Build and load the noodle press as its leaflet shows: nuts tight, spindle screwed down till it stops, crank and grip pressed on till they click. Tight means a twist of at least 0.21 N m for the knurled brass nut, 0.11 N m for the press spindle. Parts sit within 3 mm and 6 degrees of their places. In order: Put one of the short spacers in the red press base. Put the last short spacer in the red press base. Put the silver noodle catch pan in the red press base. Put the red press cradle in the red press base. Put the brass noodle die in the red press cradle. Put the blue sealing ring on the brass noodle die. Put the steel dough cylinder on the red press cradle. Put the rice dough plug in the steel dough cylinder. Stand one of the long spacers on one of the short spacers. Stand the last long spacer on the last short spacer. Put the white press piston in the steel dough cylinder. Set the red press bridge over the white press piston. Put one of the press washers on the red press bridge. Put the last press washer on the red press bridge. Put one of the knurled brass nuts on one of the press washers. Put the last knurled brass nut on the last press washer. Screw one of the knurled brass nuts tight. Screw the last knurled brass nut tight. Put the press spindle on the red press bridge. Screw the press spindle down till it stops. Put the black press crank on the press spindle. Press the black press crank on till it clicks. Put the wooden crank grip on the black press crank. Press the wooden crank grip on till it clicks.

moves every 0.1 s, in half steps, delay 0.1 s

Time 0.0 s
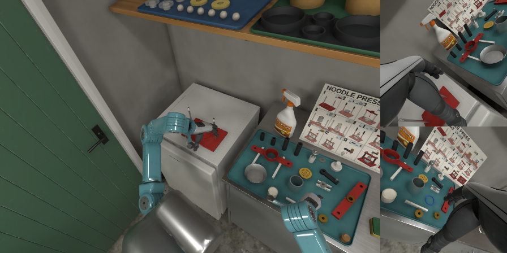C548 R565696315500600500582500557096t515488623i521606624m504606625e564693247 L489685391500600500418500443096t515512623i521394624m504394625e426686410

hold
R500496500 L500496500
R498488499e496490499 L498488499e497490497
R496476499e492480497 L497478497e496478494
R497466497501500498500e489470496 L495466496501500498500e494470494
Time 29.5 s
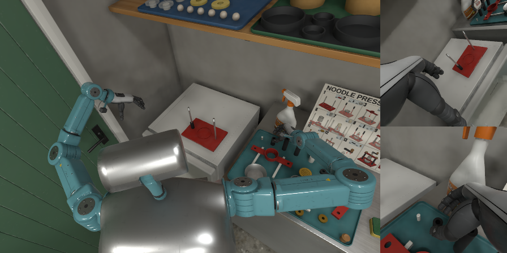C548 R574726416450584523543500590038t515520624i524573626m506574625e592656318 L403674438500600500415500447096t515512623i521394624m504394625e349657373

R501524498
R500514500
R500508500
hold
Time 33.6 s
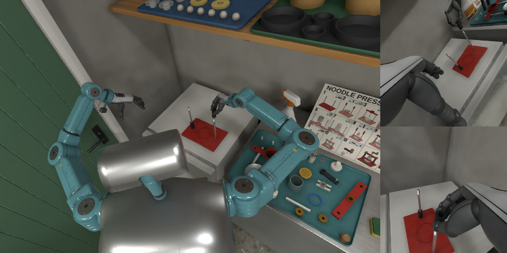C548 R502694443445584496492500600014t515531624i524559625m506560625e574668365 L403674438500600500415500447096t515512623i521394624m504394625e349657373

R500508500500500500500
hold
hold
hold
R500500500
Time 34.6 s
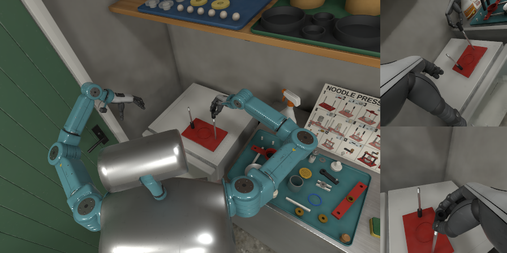C548 R501695444449586497492499600014t515531624i524559625m506560625e574668365 L403674438500600500415500447096t515512623i521394624m504394625e349658373

R498504499
R500506500
R500510500
R500510500
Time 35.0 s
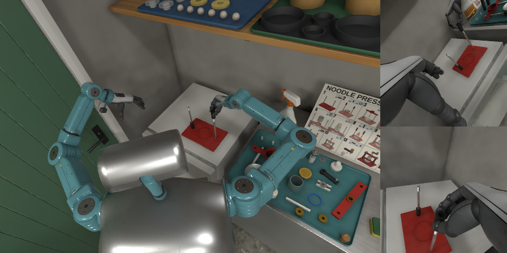C548 R501696444451587497492499600014t515531624i524559625m506560625e573668366 L403674438500600500415500447096t515512623i521394624m504394625e349658373

R501510498
R501510498
R500510500
R499508502
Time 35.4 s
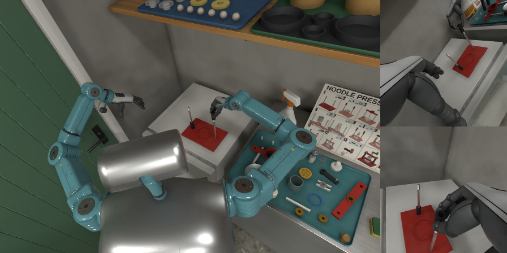C548 R501698443451587497492499600014t515531624i524559625m506560625e574669365 L403674438500600500415500447096t515512623i521394624m504394625e349658373

R500506500
hold
hold
hold
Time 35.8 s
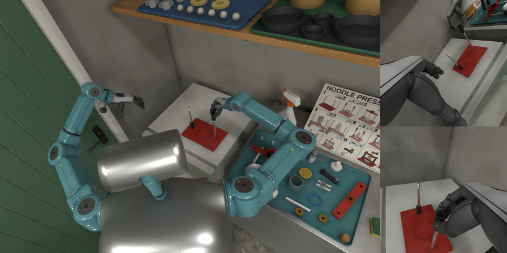C548 R501699443451587497492499600014t515531624i524559625m506560625e574669365 L403674438500600500415500447096t515512623i521394624m504394625e349658373

R500506500
R500512500
R500524500
R500536500
R500550500e502512494
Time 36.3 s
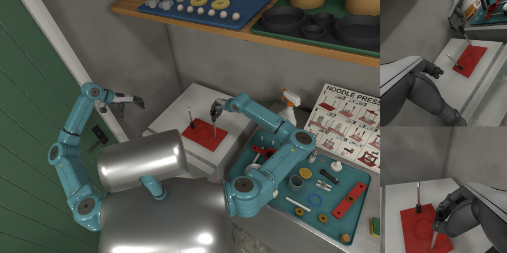C548 R501703443451587497492499600014t515531624i524559625m506560625e574671365 L403674438500600500415500447096t515512623i521394624m504394625e349658373

R500562500
R502570501
R500572500
R500574500502500501500
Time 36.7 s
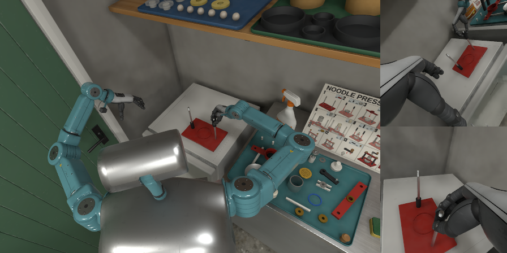C548 R501716443451587497492499600014t515531624i524559625m506560625e573676364 L403674438500600500415500447096t515512623i521394624m504394625e349657373

R500574500
R500572500
R500568500
R502560501
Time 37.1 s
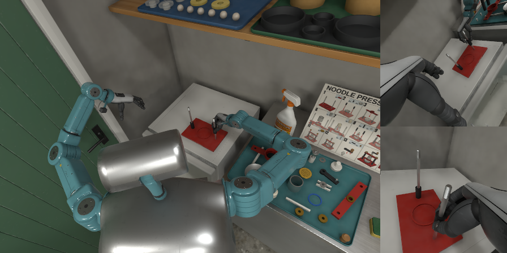C548 R501731443451587497492498600014t515531624i524559625m506560625e571682363 L403674438500600500415500447096t515512623i521394624m504394625e349657373

R500550500e493514502
R500536500
R500524500
R500516500
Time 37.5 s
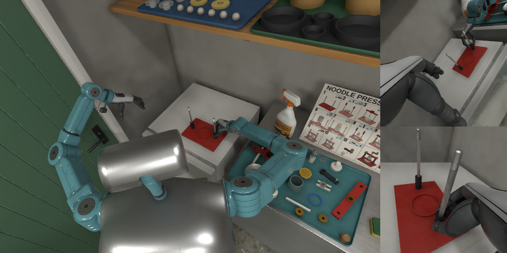C548 R501741443451587497492498600014t515530624i524559625m506560625e570685364 L403674438500600500415500447096t515512623i521394624m504394625e349658373

R500512500
hold
hold
Rt501514496
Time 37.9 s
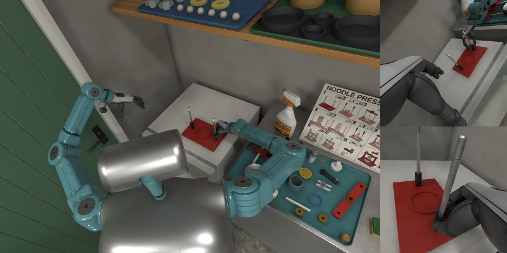C548 R501743443451587498492498600014t515530624i524559625m506560625e570686364 L403674438500600500415500447096t515512623i521394624m504394625e349658373

hold
hold
Rt500507498i499496499m500497499
Rt501500500i500500501m500499500
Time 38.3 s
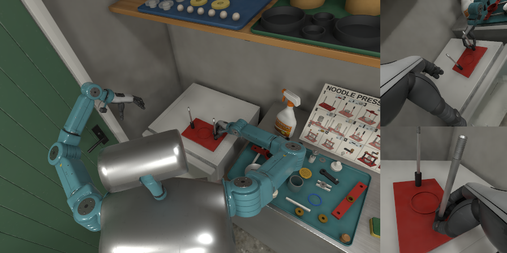C548 R501743443451587498492498600014t515530624i524559625m506560625e570686364 L403674438500600500415500447096t515512623i521394624m504394625e349658373

Rt500499500i500501500m500501500
Rt500499500i500501500m500502500
Rt500498500i500502499m500503500
Rt500498500i500503500m500503500
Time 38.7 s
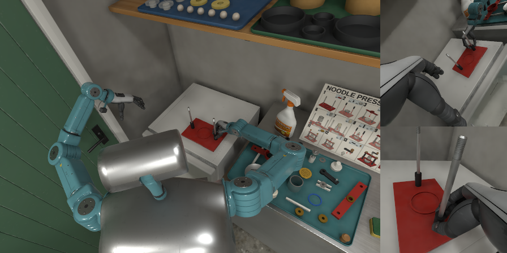C548 R501743443451587498492498600018t515528625i524561626m506562625e570686364 L403674438500600500415500447096t515512623i521394624m504394625e349658373

Rt500493500i500510500m500507500
Rt500495500
Rt500497500i500506500
Rm501502500
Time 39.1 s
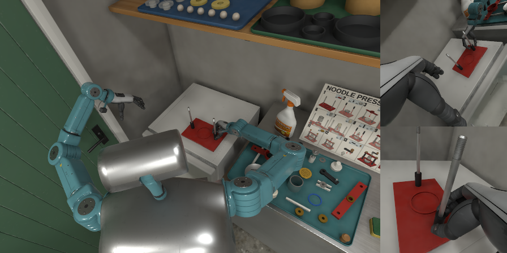C548 R501743443451587498492498600031t515523625i524570626m506569625e570686364 L403674438500600500415500447096t515512623i521394624m504394625e349658373

hold
hold
R500496500
R500490500
R500474500
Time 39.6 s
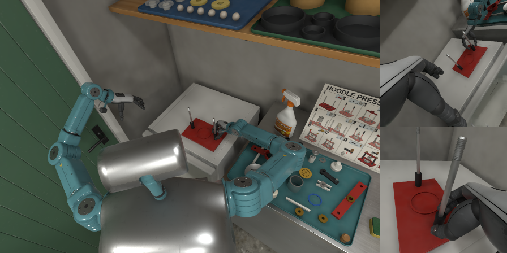C548 R501742443451587498492498600032t515523625i524570626m507570625e570685364 L403674438500600500415500447096t515512623i521394624m504394625e349658373

R500458500
R500438500
R500420500
R500404500
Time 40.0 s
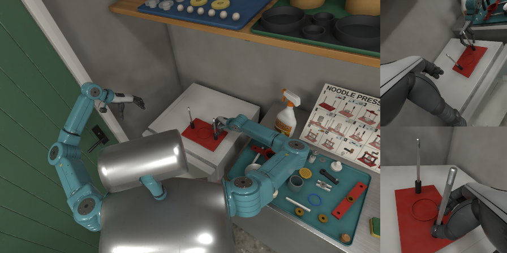C548 R501730443451587498492498600032t515523625i524570626m507570625e572681363 L403674438500600500415500447096t515512623i521394624m504394625e349658373

R500394500
R500388500e509452505
R501386498
R504388493501498498500
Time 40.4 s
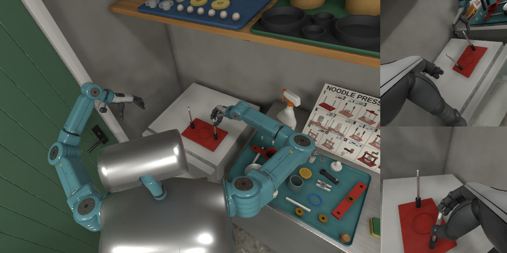C548 R501707443451587498492498600032t515523625i524570626m507570625e574672364 L403674438500600500415500447096t515512623i521394624m504394625e349657373

R512392483503494497500
R521396469506490494500
R532404456509486492500
R541416442513482492500
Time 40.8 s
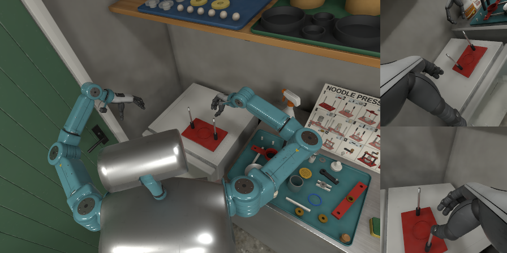C548 R505685437455589499486494599032t515523625i524570626m507570625e578664361 L403674438500600500415500447096t515512623i521394624m504394625e349657373

R550432428517478489500
R557446420519476487500
R561458415518474489500
R562468411520474490500
